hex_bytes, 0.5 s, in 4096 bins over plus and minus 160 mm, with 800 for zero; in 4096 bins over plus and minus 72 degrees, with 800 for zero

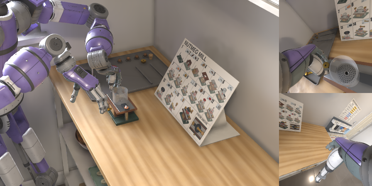R -169 805 1207, 0 100 0, 93 0 -36, 96, tips 15 -12 123, 21 106 124, 4 106 125, -13 107 122. L -114 1028 1656, 1 100 -1, -38 0 -92, 20, tips 15 -31 124, 24 -64 125, 7 -67 125, -10 -40 61. Base. Camera 1120, 0 54 84, 100 0 0

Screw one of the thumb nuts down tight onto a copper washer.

8008008008008008000008008008008008008008008008008008008008087F78047FF7F0DA4F4C8008008008008008008008008008007F57DA800800800
